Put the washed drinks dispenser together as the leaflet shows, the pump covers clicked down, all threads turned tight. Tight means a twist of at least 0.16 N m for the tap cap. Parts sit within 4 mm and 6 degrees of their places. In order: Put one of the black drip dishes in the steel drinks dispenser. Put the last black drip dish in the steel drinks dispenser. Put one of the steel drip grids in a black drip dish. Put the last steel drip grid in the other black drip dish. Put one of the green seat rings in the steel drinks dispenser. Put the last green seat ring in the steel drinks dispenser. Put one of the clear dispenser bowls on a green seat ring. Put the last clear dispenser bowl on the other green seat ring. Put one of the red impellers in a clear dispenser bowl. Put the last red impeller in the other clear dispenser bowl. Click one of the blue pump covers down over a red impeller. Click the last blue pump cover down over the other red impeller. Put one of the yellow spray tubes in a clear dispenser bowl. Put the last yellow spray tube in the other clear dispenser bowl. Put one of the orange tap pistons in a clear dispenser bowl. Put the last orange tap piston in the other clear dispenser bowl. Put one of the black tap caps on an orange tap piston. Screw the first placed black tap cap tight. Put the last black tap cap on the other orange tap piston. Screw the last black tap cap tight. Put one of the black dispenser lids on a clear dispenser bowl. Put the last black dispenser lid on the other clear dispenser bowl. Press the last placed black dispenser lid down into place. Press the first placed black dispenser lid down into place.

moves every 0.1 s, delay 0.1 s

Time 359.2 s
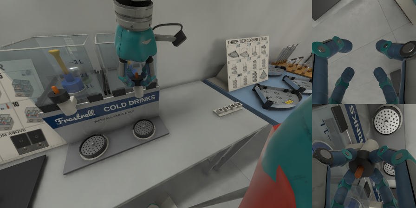C539 R486534317490595528431514429028t500478622i518500621m500520623r476500624e548466344 L384543202500600500578500562045t500530623i529500623m500471623r471500623e384448142 E462540

R500499501497534511500i487499495m499484492
R500499500498521507500m499484492
R500499501499515505500m498484492
R500499501499513505500m498485492
R501499501499513505500i488499496m498484492
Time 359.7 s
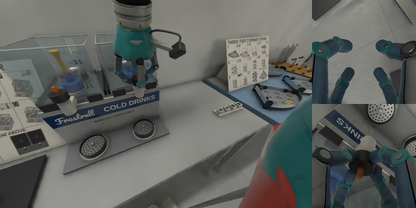C539 R485534317490596527404498472027t500479622i518500621m500520622r476500624e549471344 L384543202500600500578500562045t500530623i529500623m500471623r471500623e384448142 E462540

R501499501500513505500m498484492r521499489
R501499500500514505500m497484492
R500499500499514505500m497484492
R501500500499513505500m497484492
R501500500499513504500m497484492e501502500
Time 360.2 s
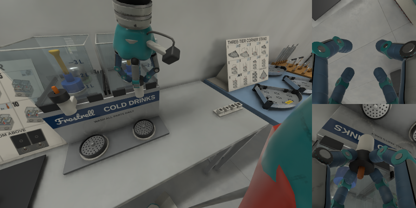C539 R485534317490596527401490498027t500479622i518500621m500520623r476500624e550473344 L384543202500600500578500562045t500530623i529500623m500471623r471500623e384448142 E462540

R501500500499513504500t499509497m496484492r522500488
R501500500500513504500m496484491
R501500500500513505500m496484492
R501500500499513505500m496484492
R501499501499514505500i488500496m496483491
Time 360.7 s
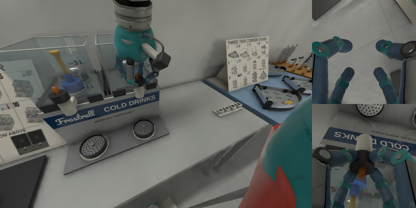C539 R486534317490596527403484519027t500479622i518500622m500520623r476500624e550475344 L384544202500600500578500562045t500530623i529500623m500471623r471500623e384448143 E462540

R501499501499513504500t499508497i489500496m496483491
R501500500500510503500t499508497m496483491r523500487
R501500500500507502500m496482491r522500488
R501499500500505502500t499507498m496482491
R501499500500505502500t499507498m496482491
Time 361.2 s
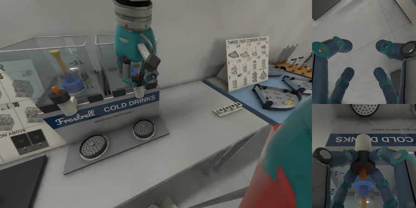C539 R486534317490596527409480537028t500480621i518500622m500521623r477500623e550477344 L384544202500600500578500562045t500530623i529500623m500471623r471500623e384448143 E462540

R501499500500505502500t499507498m495482491
R501499500500505502500i489501496m495481490r521501488
R501500500500505502500i489501496m495481490r521501488
R500500500501505502500t499507498i489501496m495481490r521501489
R500499499500505502500t499507498i489501496m495480490r521501489
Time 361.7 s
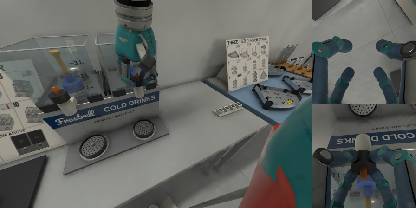C539 R486534318490596527413478545028t500480622i519500622m500522623r478500622e551477344 L384544202500600500578500562045t500530623i529500623m500471623r471500623e384449143 E462540

R500500499500505502500t499507498i488501496m495479489r522501488
R500500499500505502500t499507497i488501495m495480490r522501488
R500500499500506502500i488502495m496480490r521501489
R500500499499509503500t499506498i487502495m496480490r520502489
R500500499499511504500t499506498i487502495m496480490r520502489
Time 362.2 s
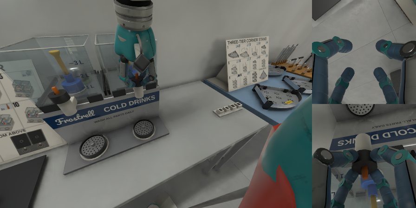C539 R486534318490596527418476553028t500481622i520500623m500522623r479500622e551478344 L384544202500600500578500562045t500530623i529500623m500471623r471500623e384448143 E462540

R500500499500510503500t499506498i487502495m496480490r520502489
R500500499500507502500t499506498i486502494m496480489r520502489
R500500499500505502500t499506498i486502494m496480489r520502489
R500500499500505502500i486502494m496480489r520502489e499499500
R500500499500505501500i485503494m496481490r519502489
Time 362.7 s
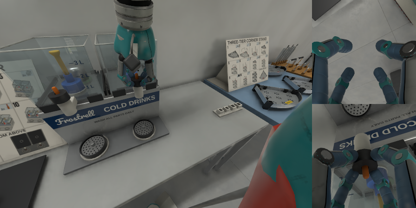C539 R486534318489596527427474563028t500480622i521500623m500522623r480500621e551479344 L384544202500600500578500562045t500530623i529500623m500471623r471500623e384448143 E462540

R500500499499505501500t499505498i485503493m496481490r519502489
R500500499499505502500i485503493m496481490r519502489
R501500500500506502500i484503493m497481490r519503490
R500501500500506501500i484503493m497481491r519503490
R500501499500505501500i483503492m497482491r518503490
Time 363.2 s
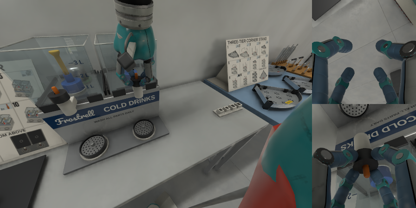C539 R485534318489596528434472570027t500480622i522500623m500521622r481500621e551479344 L384543202500600500578500562045t500530623i529500623m500471623r471500623e384448143 E462540

R500501499499505502500i483503492m497482491r517503490
R500501499499506502500i483503492m497482491r517503490
R500501499499509502500i482503492m497482492r517503491
R500501499499512503500i482503492m497482492r517503491
R500501499498514504500i482503492m498482492r516503492
